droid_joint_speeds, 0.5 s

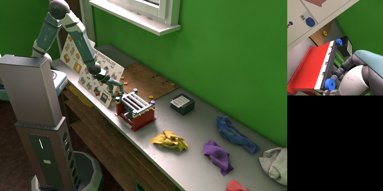R joints 86 22 140 -25 -34, 88 -436 1005, -33 -20 -92, 52 -85 0, 13, tips 15 25 125, 16 63 126, 6 43 75. Torso joints 747. Base. Camera -1051 -747 1890, 80 11 -59, 15 -99 2

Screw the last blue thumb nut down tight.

[0.06, -0.02, -0.08, 0.21, 0.55, 1.00, 0.002, 0.037, -0.009, 0.005, -0.027, -0.010, 0.001, -0.001, -0.011, 0.000, 0.000, 0.000, 0.000]
